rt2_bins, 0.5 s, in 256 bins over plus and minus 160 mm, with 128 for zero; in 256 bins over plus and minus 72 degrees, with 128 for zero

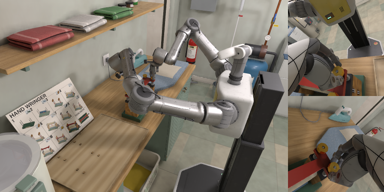R 554 -143 1059, 0 0 -100, 45 -89 0, 20, tips 16 33 134, 26 69 135, 6 68 136, -11 46 60. L 576 106 1059, 0 0 -100, 89 46 0, 20, tips 16 -33 134, 26 -70 136, 6 -68 136, -11 -47 60. Base. Camera 164 1111 1747, 28 -79 -54, -93 -35 3

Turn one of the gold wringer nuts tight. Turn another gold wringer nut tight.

0 128 128 128 129 128 205 188 127 121 128 128 134 128 128 134 128 128 128 128 128 129 128 128 127 205 188 127 134 128 128 122 128 128 123 128 128 128 128 128 128 128
